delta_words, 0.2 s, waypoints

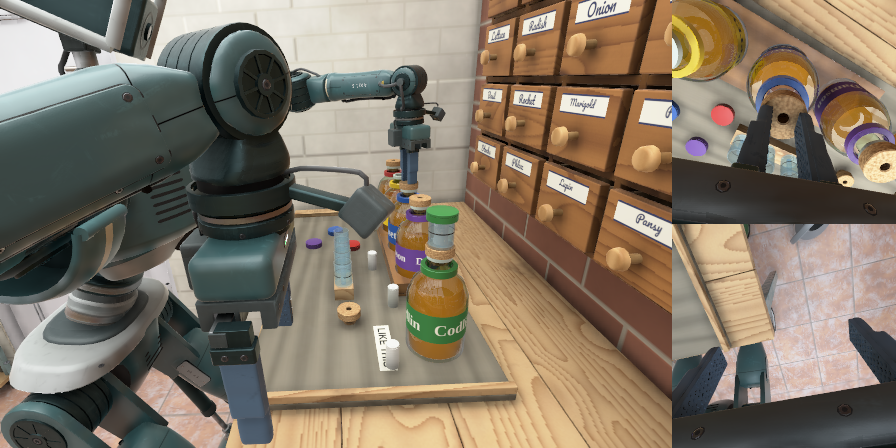R -65 209 227, 0 100 0, 0 0 -100, 110. L 159 222 809, 2 100 1, 27 0 -96, 22. Base. Camera 443, -2 38 93, 100 5 0

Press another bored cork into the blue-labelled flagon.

R right 3 away 1 tipaway 0 L left 3 up 16 near 7 ccw 1 tipleft 1 open 10 B500500500
